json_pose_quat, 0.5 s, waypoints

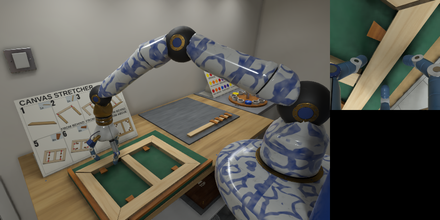R 579 285 838, 0 2 -100, 100 3 0, 72, tips 0 -44 147, 38 22 146, -38 22 146. Base. Camera -52 533 1325, 69 -59 -42, -66 -75 -2
{"arm": {"position": [0.579, 0.285, 0.838], "rotation": [0.006, -0.698, -0.716, -0.009], "gripper": 0.072, "thumb": [0.000, -0.044, 0.147], "index": [0.038, 0.022, 0.146], "middle": [-0.038, 0.022, 0.146]}, "base": [0.000, 0.000, 0.000]}

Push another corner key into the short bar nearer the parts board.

{"arm": {"position": [0.569, 0.285, 0.838], "rotation": [0.006, -0.698, -0.716, -0.010], "gripper": 0.071}}
